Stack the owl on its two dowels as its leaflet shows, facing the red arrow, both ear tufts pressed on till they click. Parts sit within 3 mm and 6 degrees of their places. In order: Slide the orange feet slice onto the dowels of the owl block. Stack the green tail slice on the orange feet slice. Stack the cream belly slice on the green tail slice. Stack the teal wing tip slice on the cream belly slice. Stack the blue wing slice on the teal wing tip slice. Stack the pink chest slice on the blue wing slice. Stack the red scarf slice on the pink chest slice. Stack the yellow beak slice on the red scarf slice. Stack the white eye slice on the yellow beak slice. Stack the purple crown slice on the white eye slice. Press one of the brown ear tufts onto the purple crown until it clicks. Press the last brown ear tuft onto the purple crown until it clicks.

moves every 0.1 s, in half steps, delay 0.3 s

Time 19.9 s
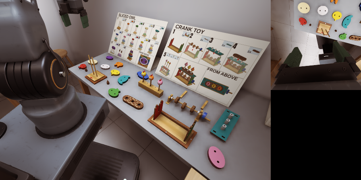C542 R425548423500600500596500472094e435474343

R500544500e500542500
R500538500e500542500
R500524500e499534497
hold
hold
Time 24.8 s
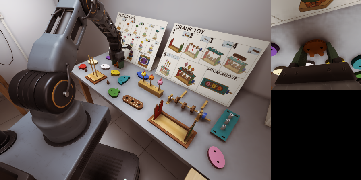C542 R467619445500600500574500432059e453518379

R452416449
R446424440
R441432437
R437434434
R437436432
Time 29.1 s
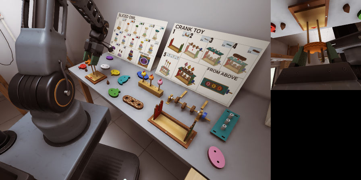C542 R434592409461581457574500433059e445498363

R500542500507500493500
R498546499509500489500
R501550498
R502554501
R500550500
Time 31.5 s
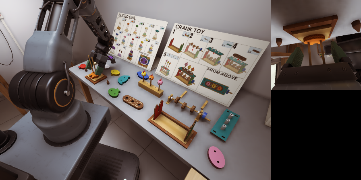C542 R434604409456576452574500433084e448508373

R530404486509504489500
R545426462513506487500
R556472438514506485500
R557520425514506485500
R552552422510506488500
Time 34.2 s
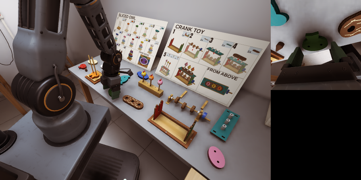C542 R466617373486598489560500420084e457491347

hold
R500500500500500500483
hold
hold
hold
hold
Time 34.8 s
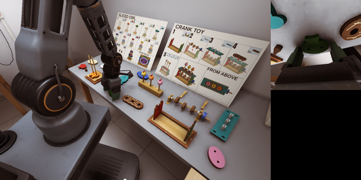C542 R466619373486598489560500420084e457492349

hold
hold
hold
R502466504
R506430509
R508408517501498498500
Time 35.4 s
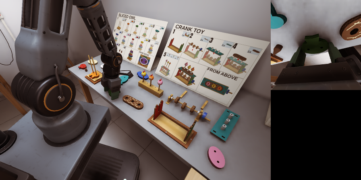C542 R466619373486598489560500420069e457492349

R505402529
R493402541500496500500
R481406549499494502500
R464418560499492502500
R449432570499490502500
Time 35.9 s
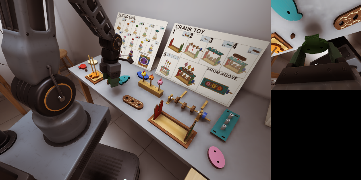C542 R467598378487599490561500421069e450485336

R437448574500488500500
R429462576500488500500
R424472575499488502500
R425478573499488502500
R438488560500490500500
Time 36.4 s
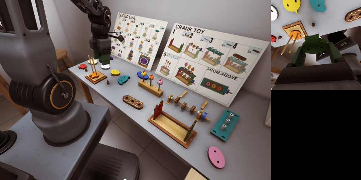C542 R455580395488599489568500426069e444483332

R455498545502492501500
R469504530
R480504520500498500500
R489502510500498500500
hold
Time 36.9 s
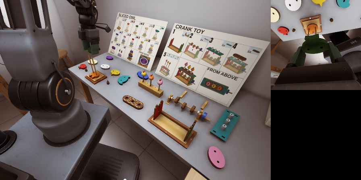C542 R439576410489598487574500433069e440486342

R500500500
hold
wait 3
R489508488
R481518478
R484522480
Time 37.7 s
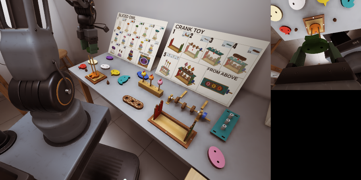C542 R437576412489598487575500433069e440487344

R492520490
R498516496
R498510499
R500508500
R500508500
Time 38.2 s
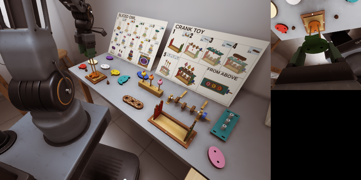C542 R434581408489599487575500433069e439487343

R500506500
hold
hold
R500514500498502503500
R501526498493502507500
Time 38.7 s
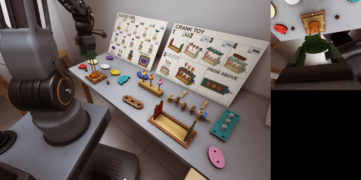C542 R434583408489598487575500433069e439487344

R503526499485500512500
R502518501479500518500
R500514500477500521500
R500516500476500523500
R500518500476500523500
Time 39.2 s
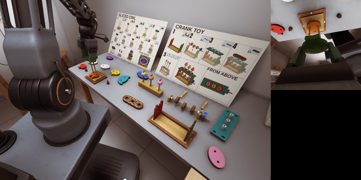C542 R434587408482596480574500433069e440489349

R500518500474500522500
R500516500474500522500
R500518500474500522500
R500518500476500523500
R500518500478500519500
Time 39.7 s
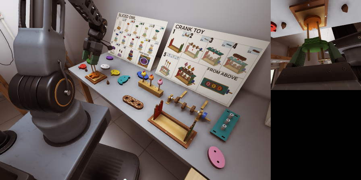C542 R434591408464584459574500433069e444497361

R500528500493500507500
R500538500507500493500
R499542497510500492500
R501542498505500496500
R500542500
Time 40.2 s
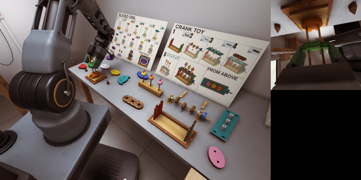C542 R434597409453572448574500433069e448506371

R500540500
R500530500
R500518500
R500506500
hold
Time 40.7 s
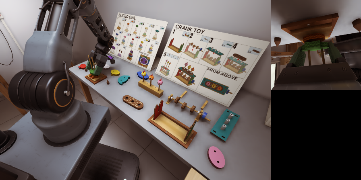C542 R434608409456575450574500433069e448510374

hold
R500500500500500500513
hold
hold
hold
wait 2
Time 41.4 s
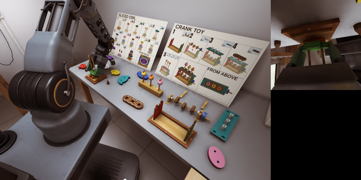C542 R434609409456575451574500433072e448511375

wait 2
R505472503504500498508
R511446512506498494500
R515436528512494489500
R515446547521492482500
R502468560524490480500
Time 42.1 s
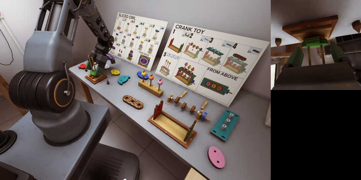C542 R435605409457576452574500433082e448510374

R487492565524490480500
R472518570524490480500
R463528574526490481500
R459534576528490482500
R459534576528490482500
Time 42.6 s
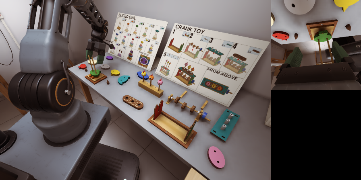C542 R435597423474590465580500439090e444505370

R459534576528490482500
R458532575528490482500
R461530570527490484500
R468526558524492489500
R483516534516496493500
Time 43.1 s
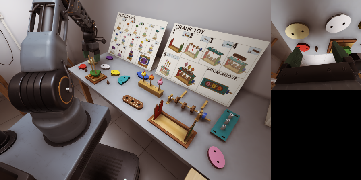C542 R424605443492599487585500447090e435512377

R494506513
hold
hold
hold
hold
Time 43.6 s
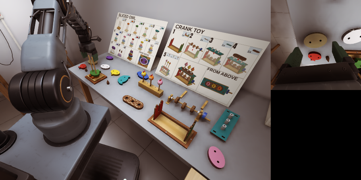C542 R419610453500600500587500451090e429518380

hold
R499518497
R498536496
R498542496
R498532499
R500520500
R500512500
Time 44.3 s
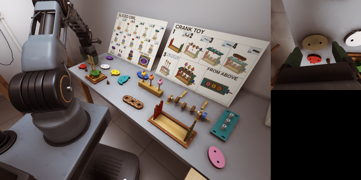C542 R418615453500600500587500451090e429520381

R500506500
hold
hold
R500500500500500500482
hold
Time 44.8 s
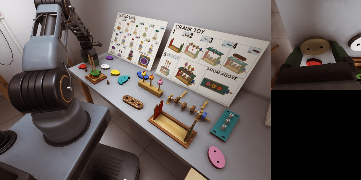C542 R418619453500600500587500451090e429523383

hold
hold
hold
hold
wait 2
R501468498
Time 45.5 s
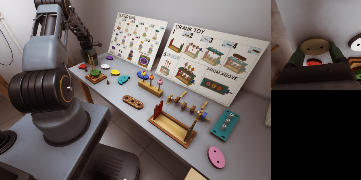C542 R418619453500600500587500451075e429523383

R502436497500502500500
R504412490500504500500
R508408479498506499500
R515408465498508499500
R524414451500510500500
R530424438499508502500
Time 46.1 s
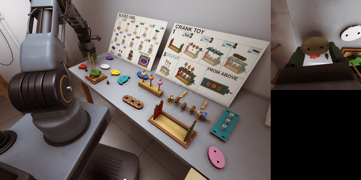C542 R419605451500600500586500449075e429516379

R531436428499508502500
R534446420498508499500
R536454416498508499500
R538458413500510500500
R537464415500510500500
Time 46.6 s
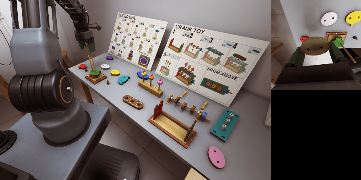C542 R426585436500600500582501443075e433498363

R530478429498512499500
R522492450497512501500
R516498467497510501500
R510500476498506499500
hold
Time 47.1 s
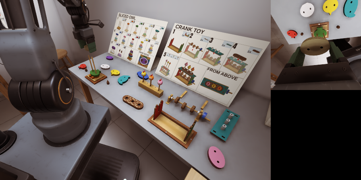C542 R435576415500600501576500435075e437486342

R502500497
hold
hold
hold
hold
hold
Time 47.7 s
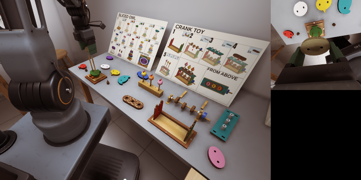C542 R437576411500600500574500432075e438485338

R492514490
R485526483
R486528484
R493522493
R499516497
R500510500
R500508500
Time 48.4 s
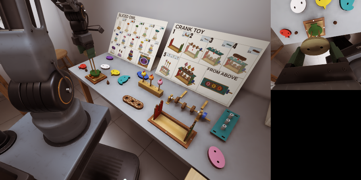C542 R434580409500600500574499432075e438485338

R500508500
R500506500
hold
hold
hold
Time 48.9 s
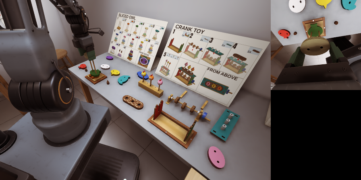C542 R434583409500600500574500432075e437485339

R501514498498500503500
R501526498493500507500
R501526498484502514500
R498516499478500519500
R498512499476500523500
R499516497475500524500
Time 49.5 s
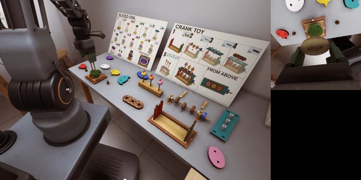C542 R434587408496600496574500432075e438486342

R500516500473500523500
R499514497473500523500
R501516498472500525500
R501516498472500525500
R500514500473500523500
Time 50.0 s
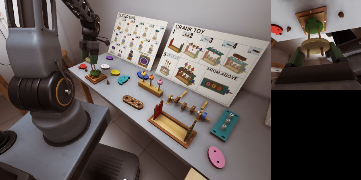C542 R434590408477594475574500432075e441491353

R500516500473500523500
R500518500473500523500
R501518498477500521500
R501528498493500507500
R499542497507500493500
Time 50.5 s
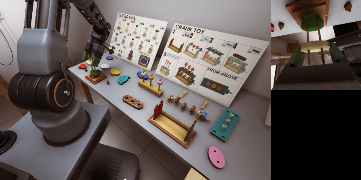C542 R434593409457578454574500432075e446500365

R499548497508500491500
R498550499503500495500
R500538500
R500520500
hold
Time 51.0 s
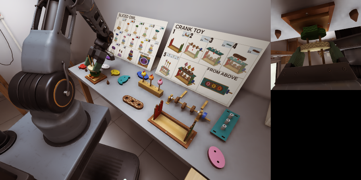C542 R434602408455575451574500432075e447506371

hold
R501500498
hold
R501500498500500500513
hold
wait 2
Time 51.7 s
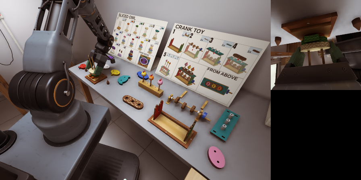C542 R434606408456575452574500432075e448509373

hold
hold
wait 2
R502478504501504498506
R506458509505510496500
R516458512507522493500
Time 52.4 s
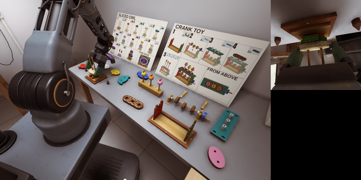C542 R434606408456575452574500432088e448509373

R524472515510532488500
R532484513511538486500
R537488509511540483500
R543496506510542480500
R546502503510544480500
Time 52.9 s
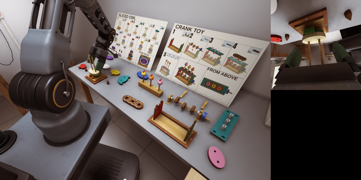C542 R438598411453581465560500420094e449503367

R546506498508542479500
R548510495507542478500
R549514493505542477500
R551516490502542478500
R553518486501542477500
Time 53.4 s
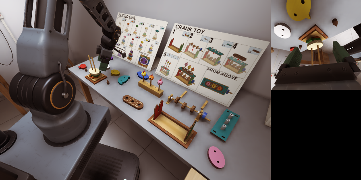C542 R450598412460591490524500403094e452496358

R555520485499542478500
R553522484498544477500
R553520484495542478500
R553520484494540480500
R551520483494540480500
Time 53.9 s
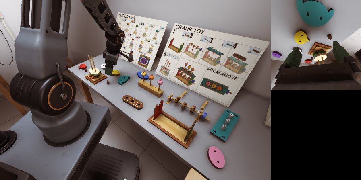C542 R464603409478597503484500401094e454493353

R546520484493538481500
R539516487491532485500
R524510492494520491500
R509502496
hold
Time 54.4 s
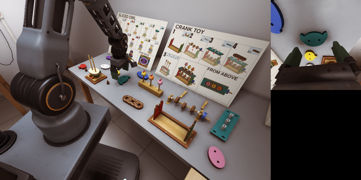C542 R477609404497600502450500414094e456494353

hold
hold
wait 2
R499522502
R498540503500498500500
R499542502
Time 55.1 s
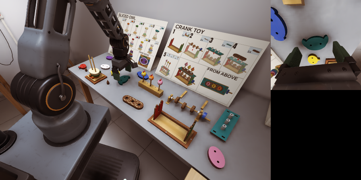C542 R479609403500600500445500417094e457495354

R500532500
R500522500
R500512500
R500506500
hold
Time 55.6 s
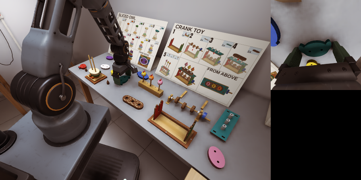C542 R479618404500600500445500416094e459499359

hold
R500498500500500500490
hold
hold
hold
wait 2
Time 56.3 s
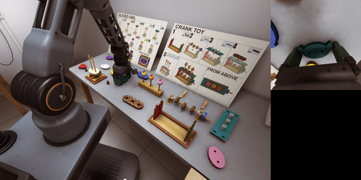C542 R479619404500600500445500416094e460499360

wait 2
R500474500500496500500
R497446501500488500500
R492430502500474500500
R486432503500464500500
R477436507500456500500
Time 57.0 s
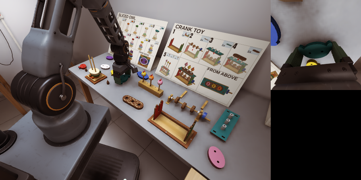C542 R479615404500600500447500415086e459498359

R469438509500454500500
R460442510500452500500
R455446512500452500500
R451452514500452500500
R448456515500452500500
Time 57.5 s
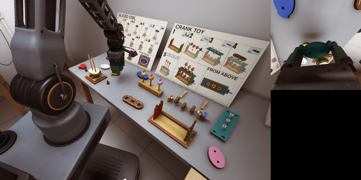C542 R473597405500600500482500402086e452490349

R445458515499452502500
R443458516499450502500
R441460515500450500500
R441464515500452500500
R441466515500454500500
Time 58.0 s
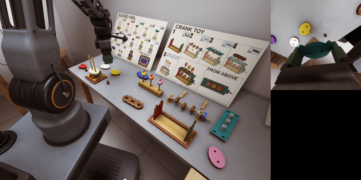C542 R459585409500600500527500404086e445486342

R445470515500456500500
R455482512499464502500
R468492510499472502500
R480498506500482500500
R485498502500488500500
